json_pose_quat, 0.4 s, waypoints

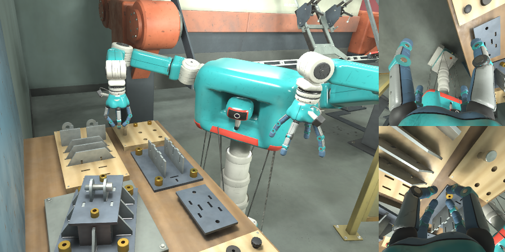R 431 -360 114, 0 1 -100, -72 69 1, 27, tips 0 -20 123, 20 0 123, 0 20 123, -21 0 123. L 420 287 242, 0 0 -100, 98 -22 0, 126, tips 0 73 123, 73 0 123, 0 -73 123, -73 0 123. Base. Camera 1209 378 616, -79 -43 -43, -51 86 7
{"right": {"position": [0.431, -0.360, 0.114], "rotation": [0.001, -0.393, 0.919, 0.005], "gripper": 0.027, "thumb": [0.000, -0.020, 0.123], "index": [0.020, 0.000, 0.123], "middle": [0.000, 0.020, 0.123], "ring": [-0.021, 0.000, 0.123]}, "left": {"position": [0.420, 0.287, 0.242], "rotation": [0.001, 0.780, 0.626, 0.002], "gripper": 0.126, "thumb": [0.000, 0.073, 0.123], "index": [0.073, 0.000, 0.123], "middle": [0.000, -0.073, 0.123], "ring": [-0.073, 0.000, 0.123]}, "base": [0.000, 0.000, 0.000]}

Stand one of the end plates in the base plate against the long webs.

{"right": {"position": [0.432, -0.452, 0.112], "rotation": [0.002, -0.184, 0.983, 0.002], "thumb": [0.000, -0.021, 0.123]}, "left": {"position": [0.419, 0.287, 0.242], "rotation": [0.001, 0.780, 0.626, 0.003]}}
